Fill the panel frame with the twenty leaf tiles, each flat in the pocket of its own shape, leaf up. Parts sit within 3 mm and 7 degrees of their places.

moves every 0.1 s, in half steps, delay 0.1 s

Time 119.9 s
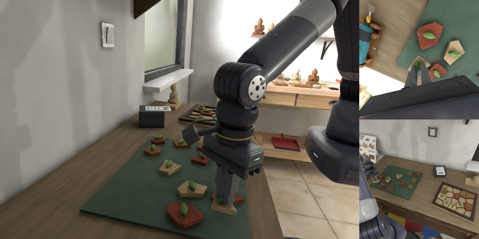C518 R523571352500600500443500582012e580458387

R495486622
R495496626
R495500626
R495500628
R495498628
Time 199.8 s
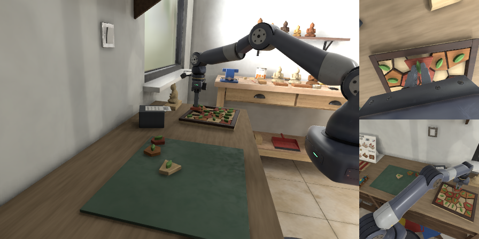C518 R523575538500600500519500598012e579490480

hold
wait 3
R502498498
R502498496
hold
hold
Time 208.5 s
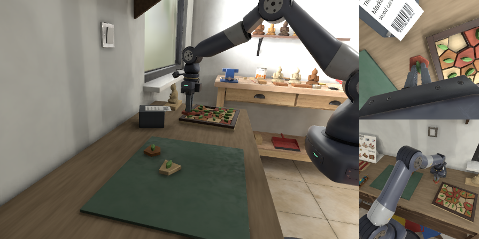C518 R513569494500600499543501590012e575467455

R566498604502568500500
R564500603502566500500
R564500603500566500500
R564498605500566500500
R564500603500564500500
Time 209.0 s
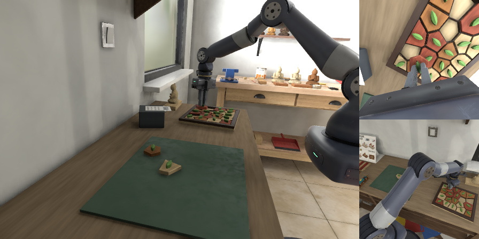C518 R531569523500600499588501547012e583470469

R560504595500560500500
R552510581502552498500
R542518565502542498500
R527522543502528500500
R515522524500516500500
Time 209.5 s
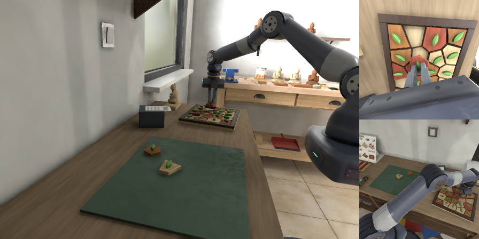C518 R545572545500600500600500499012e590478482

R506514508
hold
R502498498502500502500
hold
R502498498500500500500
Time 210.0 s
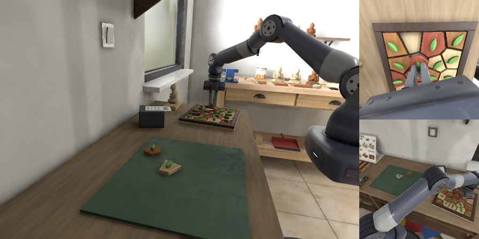C518 R546575547500600500600500495012e591481485

hold
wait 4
R500498498
R500498496
hold
hold
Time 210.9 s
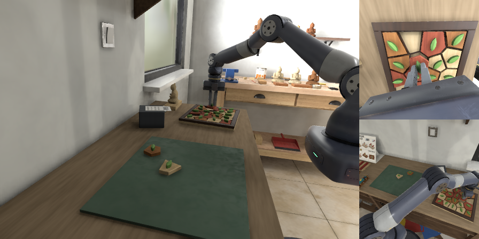C518 R546575547500600500600500495012e591481484

hold
R500508500
R500520500
R500526498
R500526498
R502520498
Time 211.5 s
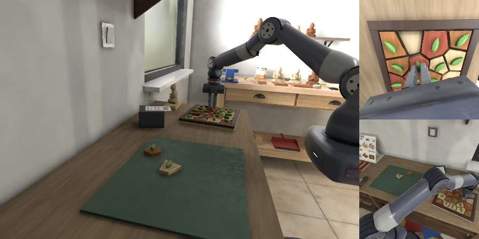C518 R545580547500600500600500495012e590483485

R502510498
hold
hold
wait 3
R502500498500500500512
hold
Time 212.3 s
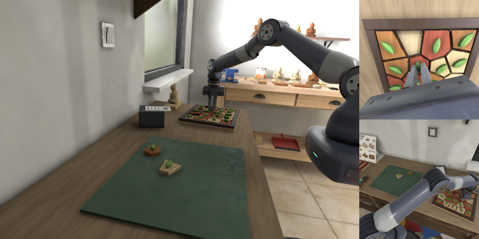C518 R545582547500600500600500495013e589485486

hold
R500498500
R500488500
R500470498
R491454478
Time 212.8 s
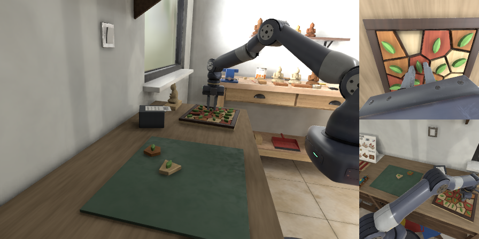C518 R545581547500600500600500495024e589485486

R473446445
R456456413500498500500
R448476395
R445492389500498500500
R443496389
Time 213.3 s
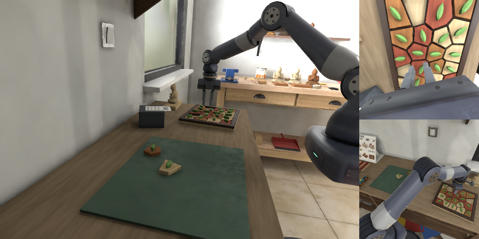C518 R535571527500600500600500496024e587473475

R443498387
R445498389498498500500
R443498387
R443498387
R443498389500498502500
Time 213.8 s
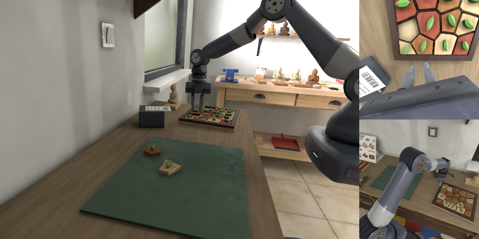C518 R519571497500600500600500497024e579466459

R443498389
R443498389
R443498389
R443498389500498500500
R445498389
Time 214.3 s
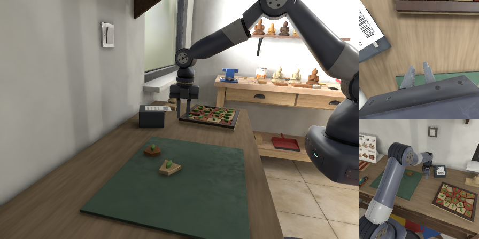C518 R503571466500600500600500498024e571466444

R445498389498498500500
R445498389
R445500391
R448502399500498502500
R454508409
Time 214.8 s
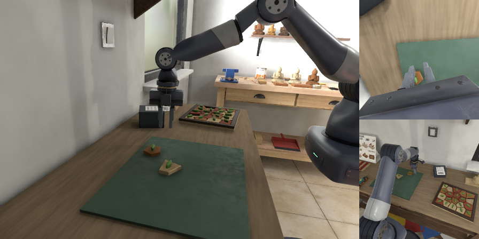C518 R486571434500600500600500500024e561473426

R464518429
R477522453
R487522474
R496514490
R500506498
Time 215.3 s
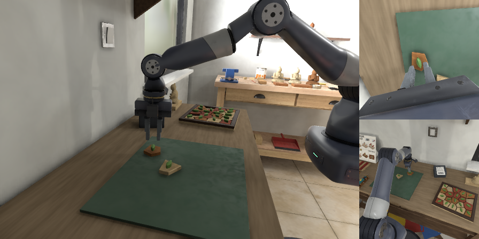C518 R480577422500600500600500500024e556481420

hold
hold
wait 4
R504498504
hold
hold
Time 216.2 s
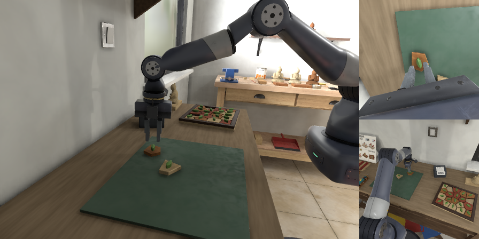C518 R480577422500600500600500500024e556481420

hold
R502508500
R502518502
R502524502500498500500
R502524502
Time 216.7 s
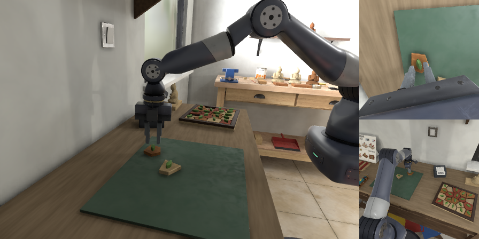C518 R480579422500600500600500500024e556482420

R502518500
R502510500
R502504500
hold
hold
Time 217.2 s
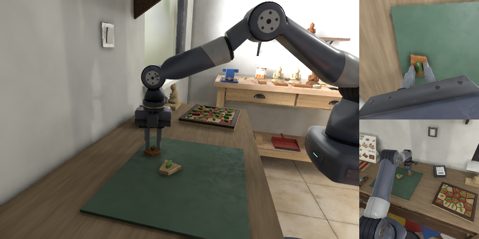C518 R480583422500600500600500501024e554484420

hold
hold
R502498502500500500476
hold
hold
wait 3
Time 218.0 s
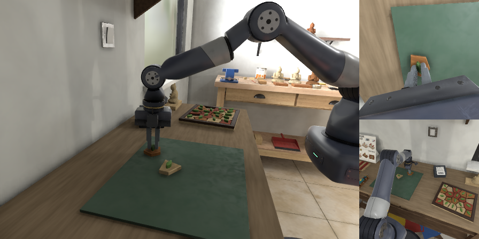C518 R480583422500600500600500501012e554484420

R502488500
R502470500
R508448516500506500500
R519432546500516500500
R532438575498524500500
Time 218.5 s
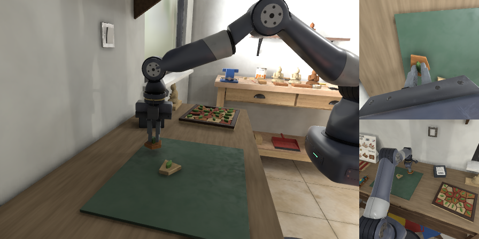C518 R481576424500600500600500498012e556481421

R542464599498532500500
R547486613500538498500
R549494617500540498500
R547498615500540500500
R547498615502540500500
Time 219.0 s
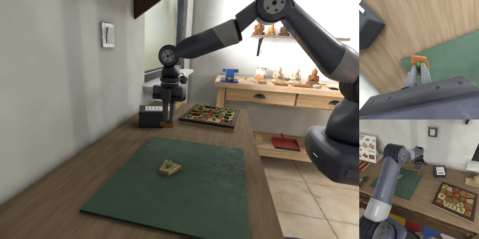C518 R492569452500600499594499465012e564471434

R549498615502540500500
R549498613502538500500
R549498615500538500500
R547498617500540500500
R547500615500540500500
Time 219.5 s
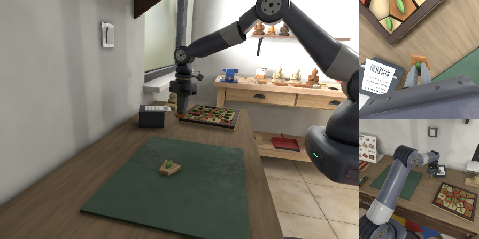C518 R505569484500600499574500433012e571469450

R549500615502538500500
R547500611502538500500
R544502607502536500500
R540510593500532500500
R532518573500524500500
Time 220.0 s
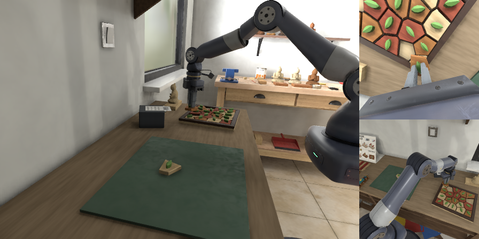C518 R518570517500600499544500410012e577476468

R521522548502516500500
R511520524502510500500
R506514510
R504506504
hold
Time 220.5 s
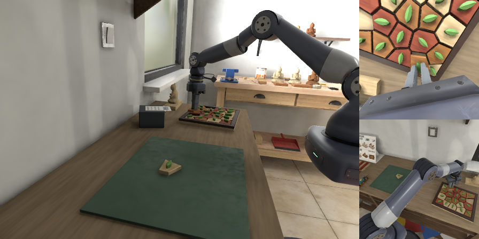C518 R521575524500600500536500407012e578480472

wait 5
R502498496
hold
hold
hold
R500510498
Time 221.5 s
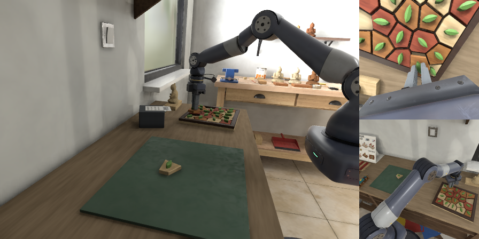C518 R521575523500600500536500407012e578480472

R500522498
R502526498
R502524500
R502518500
R502510500
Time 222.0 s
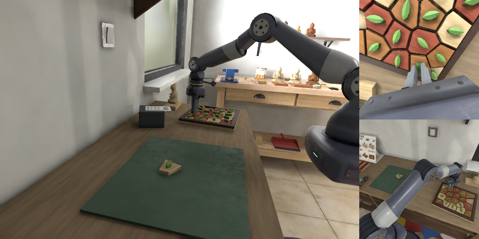C518 R520580523500600500536500407012e577483473

R502504498
hold
hold
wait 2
R502500498500500500512
hold
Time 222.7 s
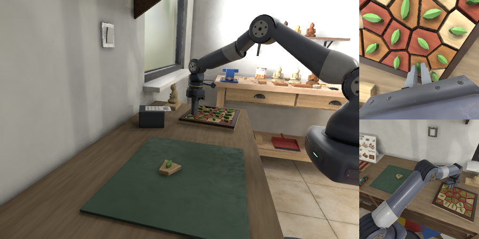C518 R521582523500600500536500407013e576484473

hold
hold
R502486500
R502468498
R495454474500494500500
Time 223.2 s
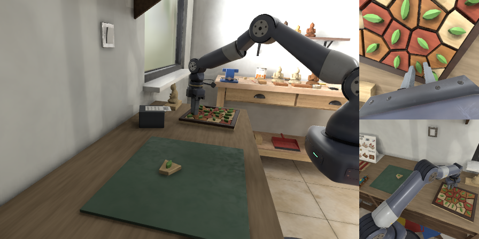C518 R521580523500600500536500407024e576483473

R488448434500486500500
R482456402500482500500
R477476382500478500500
R475494377500476500500
R475498375498476500500
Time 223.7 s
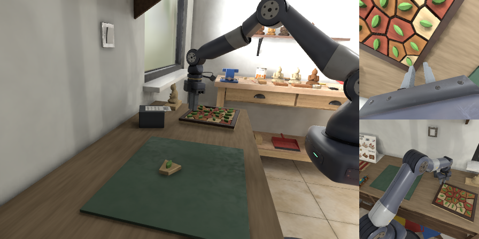C518 R516571501500600500550500413024e577470462

R477498374498476500500
R477498374500476500500
R477498374500474500500
R475498377498474500500
R475498375498476500500
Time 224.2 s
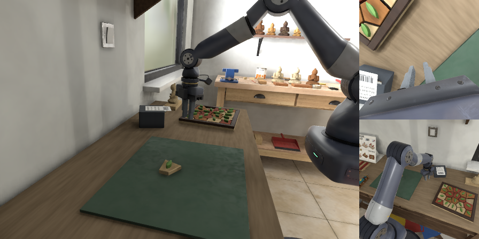C518 R508571463500600500571500430024e572462441

R477498376500476500500
R477498376500476500500
R477498374498476500500
R477498374498476500500
R475498375498476502500
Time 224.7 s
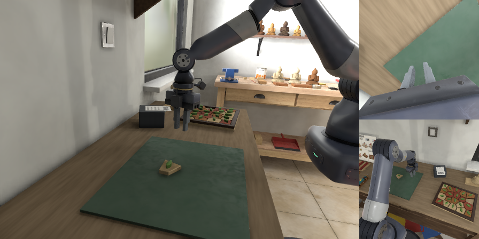C518 R502571432501600500584500445024e570462427

R475500377498476502500
R477502382500476500500
R482508398500480500500
R486516418498484500500
R491522444498490500500
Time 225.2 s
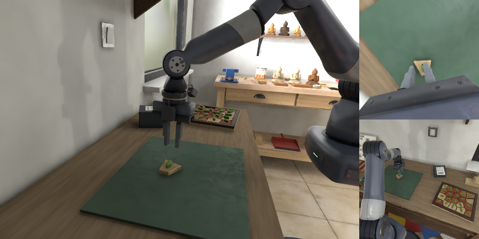C518 R495572401500600501593500464024e566466410

R495522470498494502500
R500516490
hold
R502500500500500500500
hold
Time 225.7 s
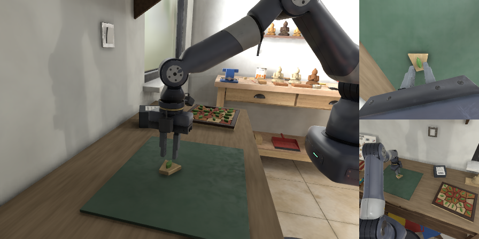C518 R494577395500600500595500468024e563470406

R502498502
hold
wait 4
R502498504
hold
hold
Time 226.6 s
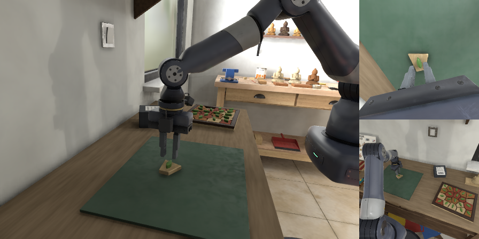C518 R494577395500600500595500468024e563470406

hold
R504506502
R504516500
R502522500
R502522500
R502518502
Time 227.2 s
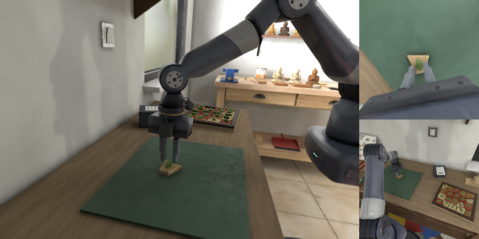C518 R494581395500600500595500468024e562472406

R502510502
R502504502
hold
hold
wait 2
R502498502500500500476
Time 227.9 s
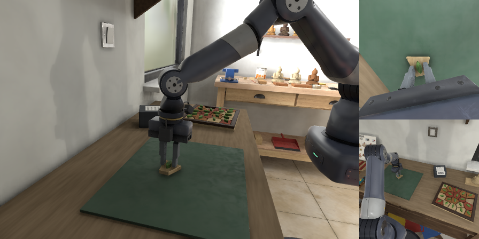C518 R494583395500600500595500468024e561473406

hold
hold
hold
hold
hold
R502488500
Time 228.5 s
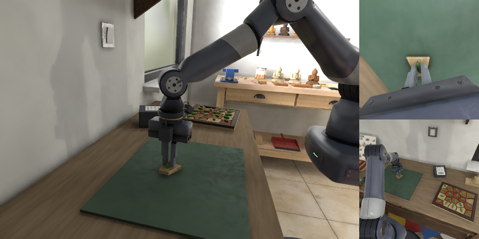C518 R494583395500600500595500468012e561473406

R502470500
R506450518
R517434546500498500500
R526438577500496500500
R532462601500494500500
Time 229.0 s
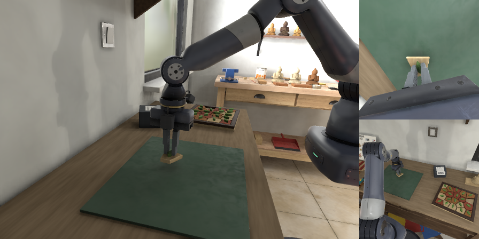C518 R495574400500600500595500469012e565467409

R537486613500494500500
R539496619500494500500
R539498619500494498500
R539498619500494500500
R539498619502494500500
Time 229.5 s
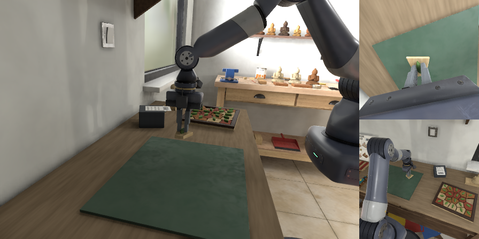C518 R505569429500600499597500474012e572459424

R539498617502494500500
R539498617
R539498617500496500500
R539498617500494500500
R539500617502494500500
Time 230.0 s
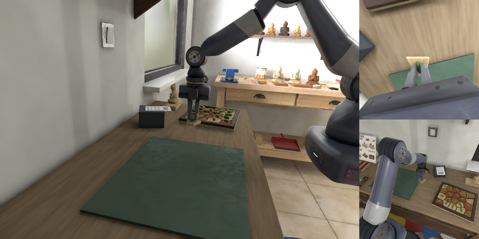C518 R515569462500600499598500479012e577457440

R537500617502494500500
R537498617502494500500
R539498617500494500500
R539500617500494500500
R539500617502494500500
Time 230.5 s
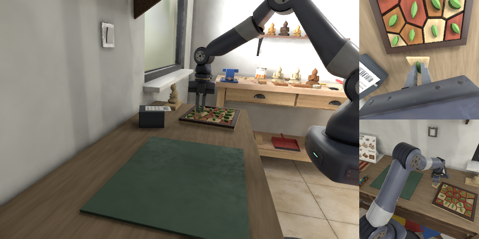C518 R525569494500600499599500485012e582461456

R539498617502494500500
R539498617
R537498615500496500500
R537498615502494500500
R537500615502494500500
